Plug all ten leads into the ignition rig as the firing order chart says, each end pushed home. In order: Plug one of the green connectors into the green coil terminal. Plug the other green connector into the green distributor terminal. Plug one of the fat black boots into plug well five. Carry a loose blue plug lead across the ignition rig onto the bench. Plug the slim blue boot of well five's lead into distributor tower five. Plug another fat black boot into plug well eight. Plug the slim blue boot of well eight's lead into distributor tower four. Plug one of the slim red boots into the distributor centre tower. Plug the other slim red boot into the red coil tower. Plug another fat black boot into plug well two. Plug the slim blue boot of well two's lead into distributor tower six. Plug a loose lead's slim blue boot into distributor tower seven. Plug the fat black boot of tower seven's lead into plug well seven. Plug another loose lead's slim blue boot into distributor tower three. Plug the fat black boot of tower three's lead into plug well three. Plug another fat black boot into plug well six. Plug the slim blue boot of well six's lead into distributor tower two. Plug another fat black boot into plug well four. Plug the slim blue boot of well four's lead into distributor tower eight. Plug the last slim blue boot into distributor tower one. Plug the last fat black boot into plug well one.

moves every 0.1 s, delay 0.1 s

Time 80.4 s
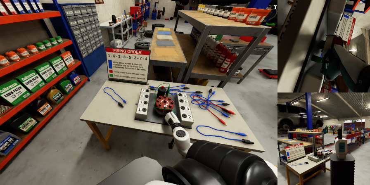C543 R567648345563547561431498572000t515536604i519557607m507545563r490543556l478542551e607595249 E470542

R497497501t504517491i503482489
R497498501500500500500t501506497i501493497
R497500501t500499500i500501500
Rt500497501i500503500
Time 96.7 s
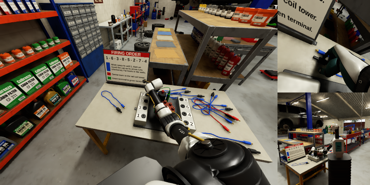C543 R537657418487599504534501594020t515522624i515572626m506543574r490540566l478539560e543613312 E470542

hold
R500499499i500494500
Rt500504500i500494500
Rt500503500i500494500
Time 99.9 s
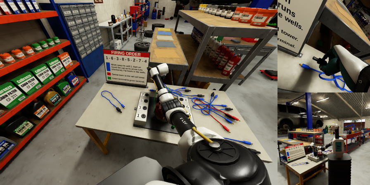C543 R548629432500600502526498596006t516532623i516562625m507545563r490543556l478542551e539590329 E470542

R497443508499488485500
R498443496500489485500
R501443488500491485500
R502445480501493485500
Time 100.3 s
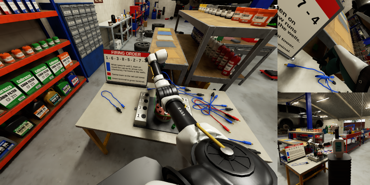C543 R549607435520598502510496599006t515532623i516562625m507545563r490543556l478542551e536582332 E470542

R501447474501493485500
R499450470501493484500
R497450470501493484500
R494450471501492483500
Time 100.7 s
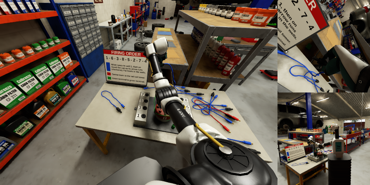C543 R550586425540591506499494600006t515532623i516562625m507545563r490543556l478542551e535585331 E470542

R493450473501491482500
R493452475500491481500
R494453476500491482500
R495454475501491482500
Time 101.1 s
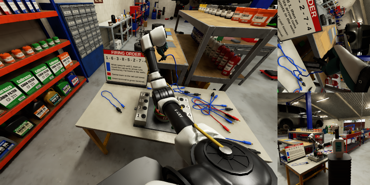C543 R548567415560579513485495599006t516532623i516562625m507545563r490543556l478542551e529584332 E470542

R496453474501491482500
R498451473501492484500
R499450476501493486500
R500457483501495491500
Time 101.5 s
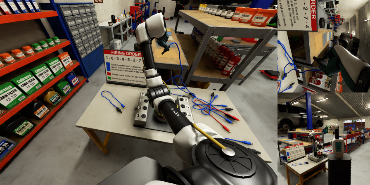C543 R547547406574563522473498596006t516532623i516562625m507545563r490543556l478542551e523580332 E470542

R500468490500498495500
R500483495
R500493498500500499500
hold
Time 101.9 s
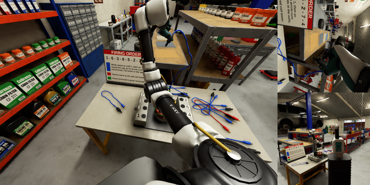C543 R548537403578558525469500595006t516532623i516562625m507545563r490543556l478542551e521574334 E470542

hold
hold
hold
hold
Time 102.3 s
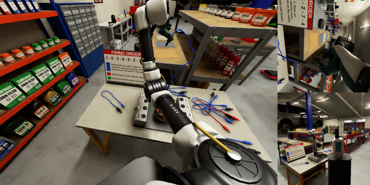C543 R548537403578558525469500595006t515532623i516562625m507545563r490543556l478542551e521574334 E470542

hold
hold
hold
hold
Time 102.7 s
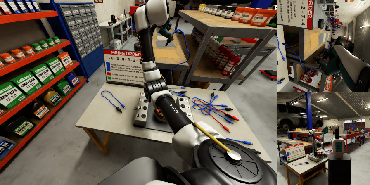C543 R548537403578558525469500595006t515532623i516562625m507545563r490543556l478542551e521574334 E470542

R499498498
hold
hold
hold
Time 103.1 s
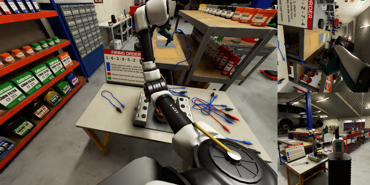C543 R548537403578558525469500595006t515532623i516562625m507545563r490543556l478542551e521574334 E470542

hold
hold
hold
hold
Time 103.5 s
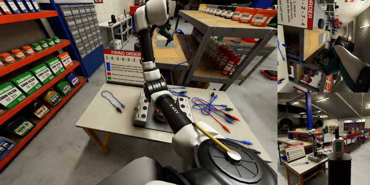C543 R548537403578558525469500595006t515532623i516562625m507545563r490543556l478542551e521574334 E470542

hold
hold
hold
hold
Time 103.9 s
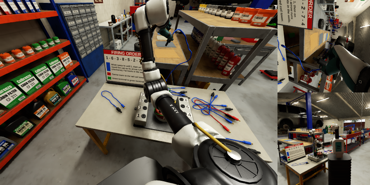C543 R548537403578558525469500595006t515532623i516562625m507545563r490543556l478542551e521574334 E470542

Rt505538480
hold
hold
hold
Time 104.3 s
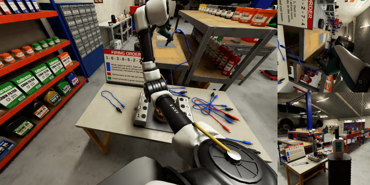C543 R548537403578558525469500595006t516532623i516562625m507545563r490543556l478542551e521574334 E470542

hold
hold
hold
hold
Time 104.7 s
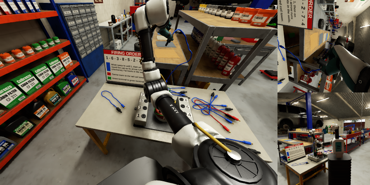C543 R548537403578558525469500595006t516532623i516562625m507545563r490543556l478542551e521574334 E470542

hold
hold
hold
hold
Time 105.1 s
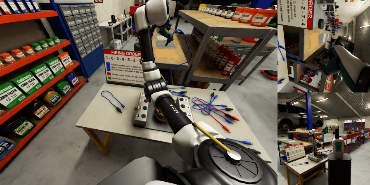C543 R548537403578558525469500595006t516532623i516562625m507545563r490543556l478542551e521574334 E470542

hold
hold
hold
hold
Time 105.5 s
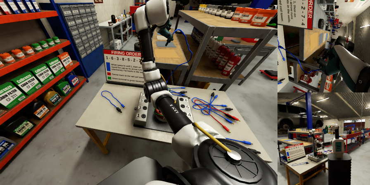C543 R548537403578558525469500595006t516532623i516562625m507545563r490543556l478542551e521574334 E470542

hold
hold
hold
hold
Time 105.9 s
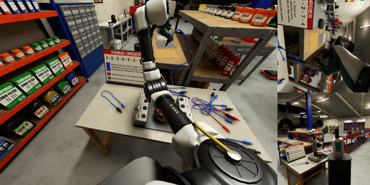C543 R548537403578558525469500595006t516532623i516562625m507545563r490543556l478542551e521574334 E470542

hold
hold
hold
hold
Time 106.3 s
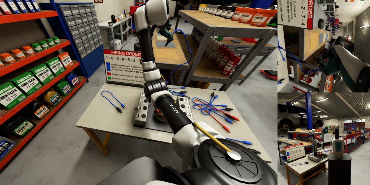C543 R548537403578558525469500595006t516532623i516562625m507545563r490543556l478542551e521574334 E470542

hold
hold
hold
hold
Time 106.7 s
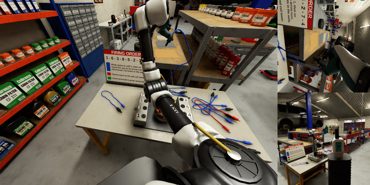C543 R548537403578558525469500595006t516532623i516562625m507545563r490543556l478542551e521574334 E470542

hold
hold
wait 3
R488500497
R475501496501498499500
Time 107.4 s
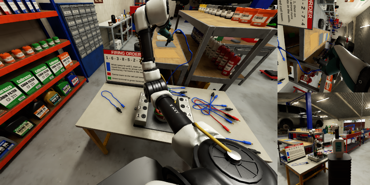C543 R547537403578558525469500595006t516532623i516562625m507545563r490543556l478542551e520575333 E470542

R461503495502492498500
R457503494503487496500
R460503493504484495500
R465502493505483495500
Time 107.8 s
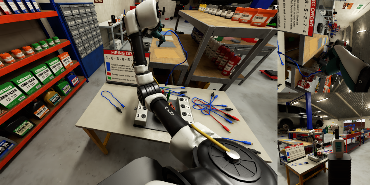C543 R532538402576554536458499591006t516532623i516562625m507545563r490543556l478542551e510579329 E470542

R466503493505481495500
R463504492504481495500
R461504492504481495500
R461503493505482495500
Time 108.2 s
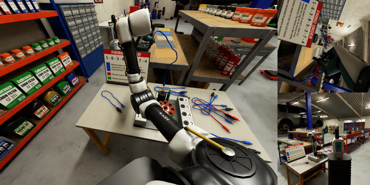C543 R517540401567546558436498577006t516532623i516562625m507545563r490543556l478542551e503586323 E470542

R464503493505482494500
R467503493505482495500
R463503493504483495500
R459504492504485496500
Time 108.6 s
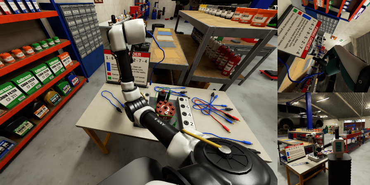C543 R503542400553537576418499558006t516532623i516562625m507545563r490543556l478542551e497591317 E470542

R462502493503490497500
R471501494
R484499496
hold
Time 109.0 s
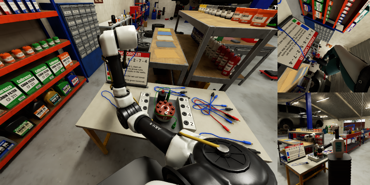C543 R488543399545533583412501548006t516532623i516562625m507545563r490543556l478542551e490592311 E470542

hold
hold
hold
hold
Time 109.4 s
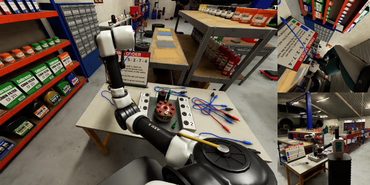C543 R488543398545533583412500548006t516532623i516562625m507545563r490543556l478542551e490592311 E470542

hold
hold
hold
hold
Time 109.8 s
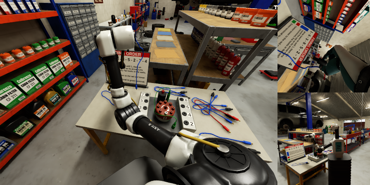C543 R488543398545533583412500548006t516532623i516562625m507545563r490543556l478542551e490592311 E470542

hold
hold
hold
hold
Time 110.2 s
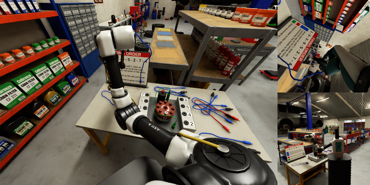C543 R488543398545533583412500548006t516532623i516562625m507545563r490543556l478542551e490592311 E470542

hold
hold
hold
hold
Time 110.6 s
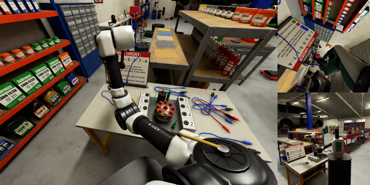C543 R488543398545533583412500548006t516532623i516562625m507545563r490543556l478542551e490592311 E470542

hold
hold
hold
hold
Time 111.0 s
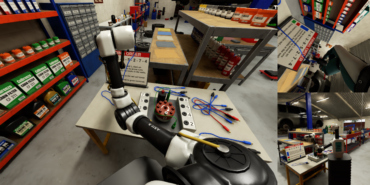C543 R488543398545533583412500548006t516532623i516562625m507545563r490543556l478542551e490592311 E470542

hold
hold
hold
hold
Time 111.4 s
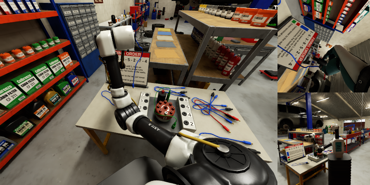C543 R488543398545533583412500548006t516532623i516562625m507545563r490543556l478542551e490592311 E470542

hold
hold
R499510499
R499524500
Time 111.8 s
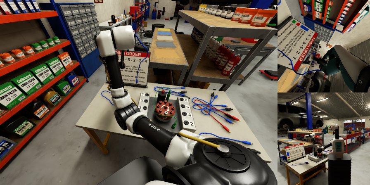C543 R488543398545533583412500548006t516532623i516562625m507545563r490543556l478542551e490593311 E470542

R500539499
R502546497500499500500
R507549491499498500500
R513548485498498500500
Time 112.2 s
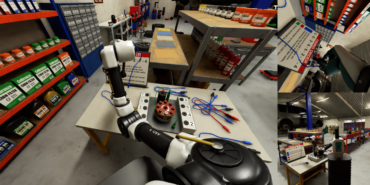C543 R489560398545534583412501547006t516532623i516562625m507545563r490543556l478542551e495606303 E470542

R520541477497497501500
R525537472497496501500
R526536469497495500500
R523538470497496500500
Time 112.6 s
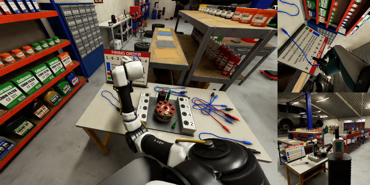C543 R497578389540537584410501543006t516532623i516562625m507545563r490543556l478542551e506620292 E470542

R521539469497495500500
R519539469498495500500
R521540470499494500500
R523540474501494500500
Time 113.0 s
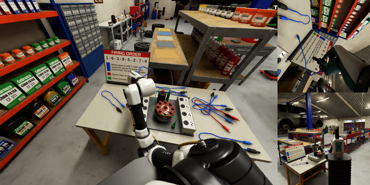C543 R505595377534540585407503536006t516532623i516562625m507545563r490543556l478542551e523632277 E470542

R526543486506494499500
R526544498510494499500
R522547506511492499500
R515546509510490499500
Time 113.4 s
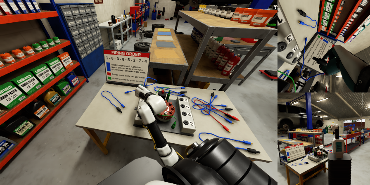C543 R515612373527532591404501528006t516532623i516562625m507545563r490543556l478542551e558633262 E470542

R509539509507492499500
R504528507
R500513504t505538481i510457473
hold
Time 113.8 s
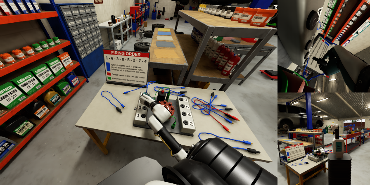C543 R518627376519525595402500520006t516532623i516562625m507545563r490543556l478542551e568630259 E470542

R498499500500499500500
R499499500
hold
hold
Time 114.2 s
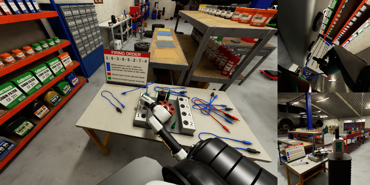C543 R518627377518525595402500519006t516532623i515562625m507545563r490543556l478542551e569629259 E470542

hold
hold
R498498501
hold
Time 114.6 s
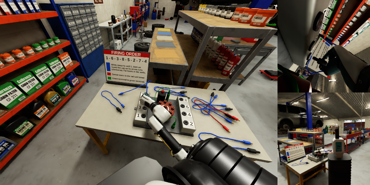C543 R518627377518525595402500519006t516532623i515562625m507545563r490543556l478542551e569629259 E470542

hold
hold
hold
hold
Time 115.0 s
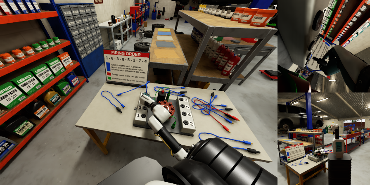C543 R518627377518525595402500519006t516532623i515562625m507545563r490543556l478542551e569629259 E470542

hold
hold
hold
hold
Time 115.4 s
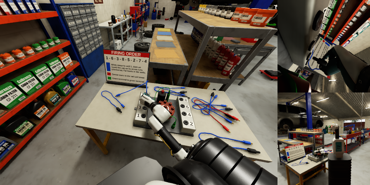C543 R518627377518525595402500519006t516532623i515562625m507545563r490543556l478542551e569629259 E470542

hold
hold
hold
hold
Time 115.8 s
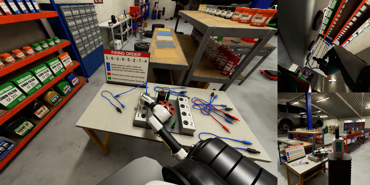C543 R518627377518525595402500519006t516532623i515562625m507545563r490543556l478542551e569629259 E470542

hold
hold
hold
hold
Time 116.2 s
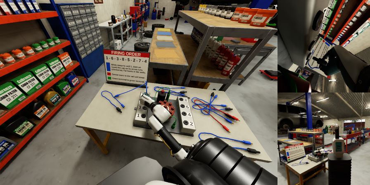C543 R518627377518525595402500519006t516532623i515562625m507545563r490543556l478542551e569629259 E470542

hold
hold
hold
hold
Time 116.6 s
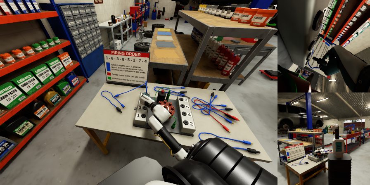C543 R518627377518525595402500519006t516532623i515562625m507545563r490543556l478542551e569629259 E470542

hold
Rt504538481
hold
hold
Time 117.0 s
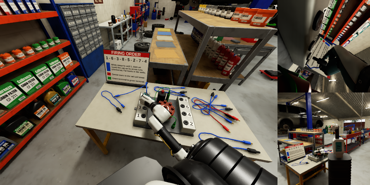C543 R518627377518525595402500519006t516532623i515562625m507545563r490543556l478542551e569629259 E470542

hold
hold
hold
hold
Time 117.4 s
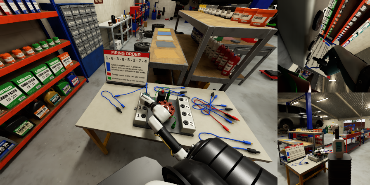C543 R518627377518525595402500519006t516532623i515562625m507545563r490543556l478542551e569629259 E470542

hold
R498501500504500498500
R498504500507500497500
R498507500506500498500
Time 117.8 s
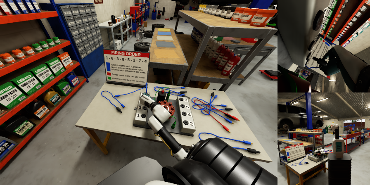C543 R518628377519521596402501519006t516532623i515562625m507545563r490543556l478542551e567630258 E470542

R499508499
R499506499
R499505500
R499503500
